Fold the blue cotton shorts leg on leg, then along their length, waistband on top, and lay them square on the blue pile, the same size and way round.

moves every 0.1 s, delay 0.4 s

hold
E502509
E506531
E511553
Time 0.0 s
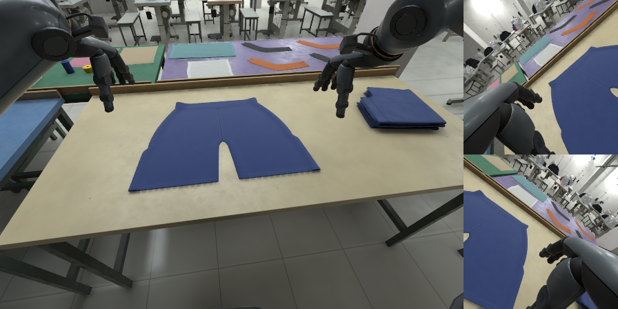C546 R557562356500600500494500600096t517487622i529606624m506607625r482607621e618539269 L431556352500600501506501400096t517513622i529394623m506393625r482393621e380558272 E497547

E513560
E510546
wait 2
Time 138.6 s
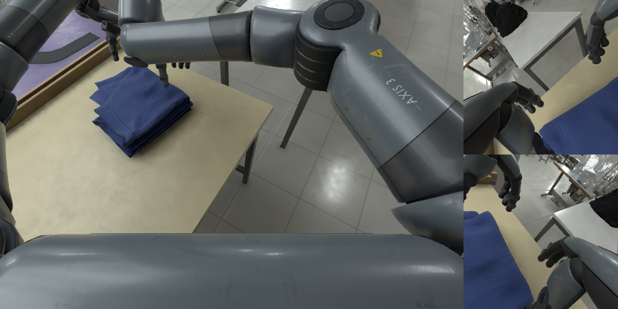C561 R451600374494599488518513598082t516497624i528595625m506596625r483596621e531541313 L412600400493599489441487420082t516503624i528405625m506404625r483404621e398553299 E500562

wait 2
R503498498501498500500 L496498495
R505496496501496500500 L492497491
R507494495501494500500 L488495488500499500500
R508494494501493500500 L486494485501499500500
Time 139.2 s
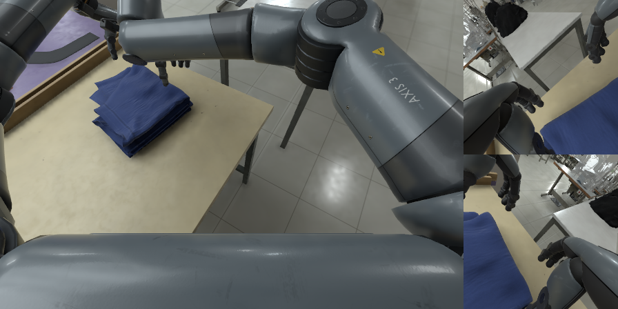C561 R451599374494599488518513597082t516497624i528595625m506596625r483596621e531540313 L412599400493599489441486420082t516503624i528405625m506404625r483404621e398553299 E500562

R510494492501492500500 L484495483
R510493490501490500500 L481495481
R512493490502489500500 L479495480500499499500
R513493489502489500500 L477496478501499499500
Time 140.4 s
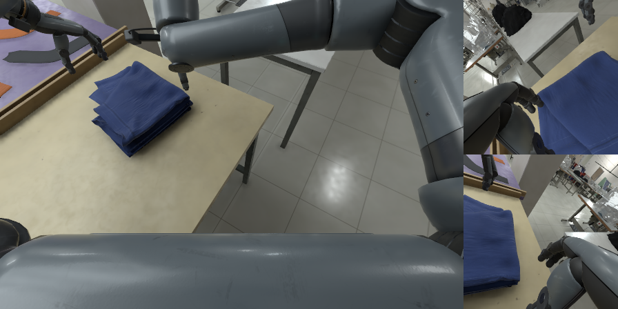C561 R464591362498600494478505597082t516497624i528595625m506596625r483596621e557533315 L388594377494599492444490418082t516503624i528405625m506404625r483404621e378547275 E500562

R513499484501490499500 L476507479
R512500485501490499500e518496494 L477507481501499499500
R510501487501491500500e517497494 L478507482
R509501488501493500500e516498494 L481506484
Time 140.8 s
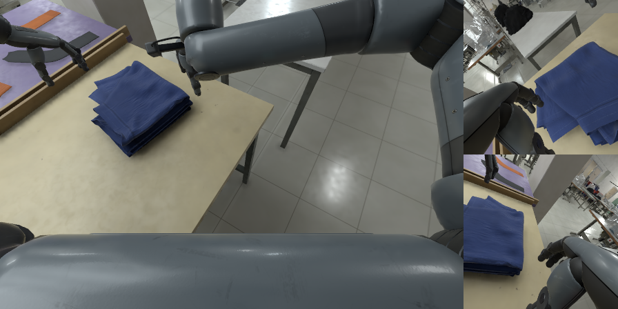C561 R471590355499600497461502592082t516497624i528595625m506596625r483596621e569532313 L376596366495600493444491417082t516503624i528405625m506404625r483404621e373543264 E500562

R508502489500494500500 L485506487
R507501492500495500500 L488505491
R504500496 L493503495
R501500499500499500500 L498501498500499500500
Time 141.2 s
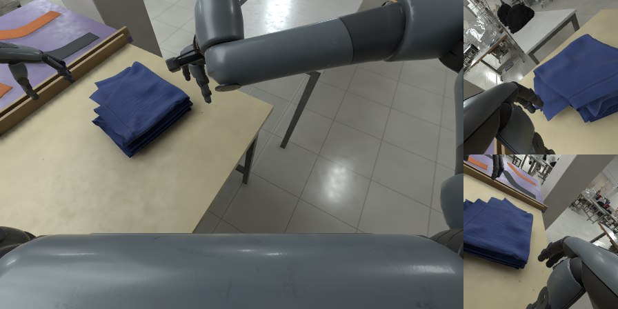C561 R476591349500600499448500585082t516497624i528595625m506596625r483596621e577532310 L366600358496600494445493417082t516503624i528405625m506404625r483404621e372540257 E500562

hold
L500500500
Lt500498500i500501500m500502500r500502500
L502499503500498500500t500496501m500500499
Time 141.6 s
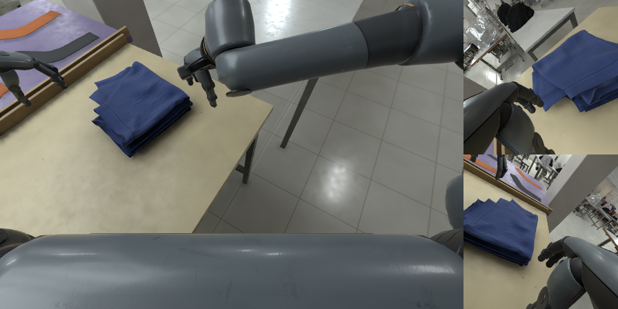C561 R478591346500600500443500582082t516497624i528595625m506596625r483596621e582532308 L361601354496600494445493417082t516503624i528405625m506404625r483404621e371539254 E500562

L503499506500494500500t501489501i500505500m500503499r500503500
L503498508500492500500t500497500i500503500m500503500
L504498509501490500500t500497500m500502500r500504500
L505498510501488500500t500487499i500507500m500506500
L505498512500487501500t500499499i500503499m500505500r500504500
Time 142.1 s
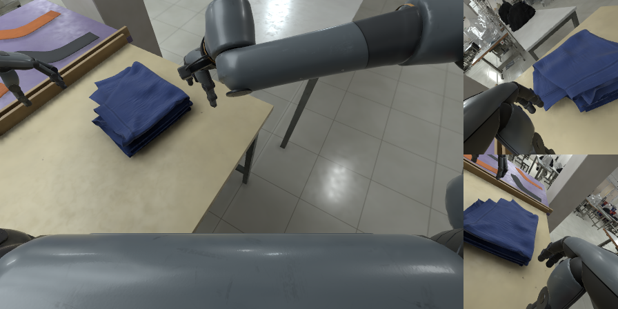C561 R478591346500600500443500582082t516497624i528595625m506596625r483596621e582532308 L362601355496600494447493415079t517501624i528405625m506405625r483406621e371539254 E500562

L506498513500486501500t500500499i500503499
L506500514500485500500t500498500i500503500m500504500r500504500
L506500514501484500500t500501500i500502500m500502500r500502500
L507501515501483500500t500496500i500503500r500504500
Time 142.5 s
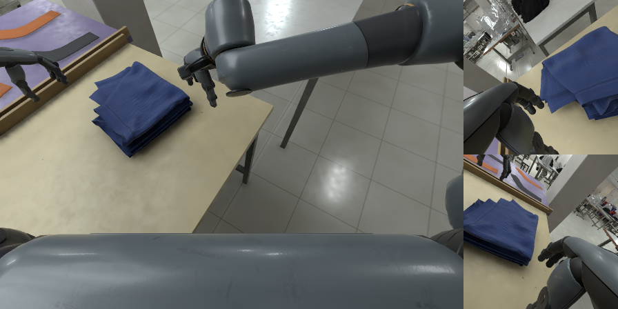C561 R478591346500600500443500582082t516497624i528595625m506596625r483596621e582532308 L363601359497600494461493408068t517494624i528410625m506408624r484409621e371539255 E500562

L507501515500483500500t500489499i499507500m500503500
L508502515500482501500t500497500i500504500m500504500r500504500
L508503515501482501500t500494500i500505500r500503500
L508504515501482500500t500502500i500501500
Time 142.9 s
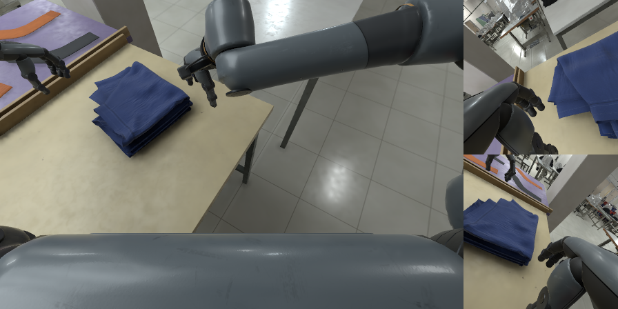C561 R478591346500600500443500582082t516497624i528595625m506596625r483596621e582532308 L366600365499600493482493402059t517490624i527415625m506414624r484413621e371540257 E500562

L508505514501482500500t500499500i500501500r500504500
L508505514501482500500t500494499i500504500m500502500r500505500
L508506514500482500500t500499500i500502500m500505500
L508507513500482501500t500494500i500504500m500503500r500504500
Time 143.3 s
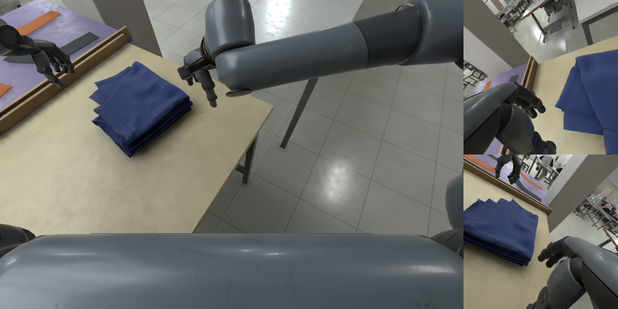C561 R478591346500600500443500582082t516497624i528595625m506596625r483596621e582532308 L369601372500600493509493401050t517485624i527420625m506417625r484417621e372543261 E500562

L508507512501484501500t500500501i500502500
L507507511501485500500t500499500i500501500m500501500
L506507510500485500500t501491498i500506499m500505499
L506507509500486501500t500501500i500501500m500503500
